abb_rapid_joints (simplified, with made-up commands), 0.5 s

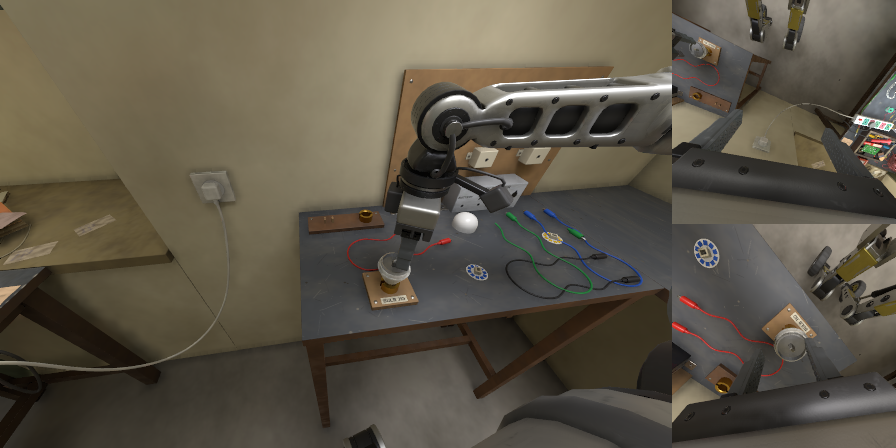R joints 122 63 -112 130 -75 87 -166, 330 -231 965, 0 0 -100, -76 65 0, 57. L joints 160 14 -132 66 155 -109 36, 382 132 1284, 0 0 -100, 0 100 0, 110. Torso joints 359. Base. Head -20 40. Camera 120 -28 1242, 72 -26 -64, -34 -94 0
T_ROB_R: MoveAbsJ [121.9,63.1,-112.1,129.5,-75.1,86.5,-166.0], v10, fine, tool0;
T_ROB_R: g_MoveTo 56.7;
T_ROB_L: MoveAbsJ [160.4,14.3,-132.1,66.0,154.6,-108.8,36.1], v10, fine, tool0;
T_ROB_L: g_MoveTo 110.0;
Set_torso [358.9];
Set_base [0.0,0.0,0.0];
Set_head [-19.9,40.0];

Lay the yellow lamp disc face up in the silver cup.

T_ROB_R: MoveAbsJ [123.7,80.2,-112.0,125.7,-79.0,96.1,-163.5], v200, fine, tool0;
T_ROB_R: g_MoveTo 27.7;
Set_base [0.0,-0.1,0.0];
Set_head [-19.9,39.9];
